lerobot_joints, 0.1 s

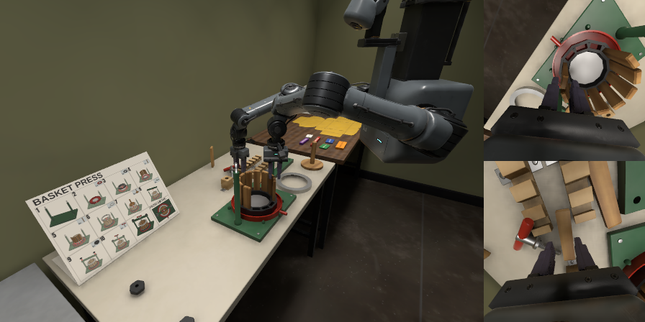R joints 92 21 -115 56 -71 14 74, 621 -246 62, -1 -2 -100, -80 61 -1, 39. L joints 112 11 -113 100 -68 18 88, 455 25 173, 0 0 -100, 100 1 0, 24. Torso joints 349. Base. Camera 516 904 664, 7 -90 -44, -100 -7 -2
{"right_j1.pos": 92.1, "right_j2.pos": 21.0, "right_j3.pos": -115.5, "right_j4.pos": 56.1, "right_j5.pos": -71.4, "right_j6.pos": 14.4, "right_j7.pos": 74.2, "right_grip.pos": 41, "left_j1.pos": 111.9, "left_j2.pos": 11.5, "left_j3.pos": -112.8, "left_j4.pos": 100.0, "left_j5.pos": -68.3, "left_j6.pos": 18.0, "left_j7.pos": 88.1, "left_grip.pos": 25, "t1.pos": 348.8, "forward.pos": 0.0, "left.pos": 0.0, "turn_left.pos": 0.0}

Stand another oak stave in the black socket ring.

{"right_j1.pos": 89.0, "right_j2.pos": 21.1, "right_j3.pos": -114.6, "right_j4.pos": 55.1, "right_j5.pos": -68.4, "right_j6.pos": 13.1, "right_j7.pos": 75.5, "right_grip.pos": 41, "left_j1.pos": 111.9, "left_j2.pos": 11.5, "left_j3.pos": -112.8, "left_j4.pos": 100.0, "left_j5.pos": -68.3, "left_j6.pos": 18.0, "left_j7.pos": 88.1, "left_grip.pos": 25, "t1.pos": 348.8, "forward.pos": 0.0, "left.pos": 0.1, "turn_left.pos": 0.0}
